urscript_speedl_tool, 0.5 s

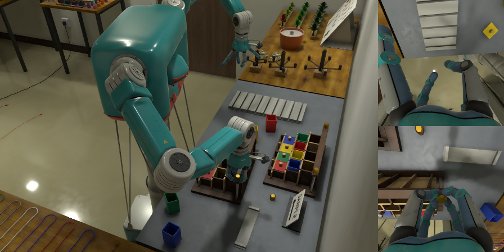R 124 913 844, -1 100 -3, -91 -2 -42, 11, tips 0 -11 122, 12 0 123, 0 14 122, -13 0 122. L 202 815 1486, -1 100 0, 29 0 -96, 23, tips 0 18 123, 96 0 108, 0 -18 123, -92 0 112. Base. Camera 1045, -3 62 78, 100 5 0

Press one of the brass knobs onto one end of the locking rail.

speedl(in_tool([-0.002, -0.001, -0.012, 0.00, 0.00, 0.00]), a=5) # right
rq_move(255) # right
set_thumb([0.000, -0.001, 0.002]) # right
set_index([0.001, 0.002, 0.002]) # right
set_middle([0.000, 0.000, 0.000]) # right
set_ring([0.000, 0.001, 0.002]) # right
speedl(in_tool([0.000, 0.000, 0.000, 0.00, 0.00, 0.00]), a=5) # left
rq_move(209) # left
set_thumb([0.000, 0.000, 0.000]) # left
set_index([0.000, 0.000, 0.000]) # left
set_middle([0.000, 0.000, 0.000]) # left
set_ring([0.000, 0.000, 0.000]) # left
set_base([0.000, 0.000, 0.000])
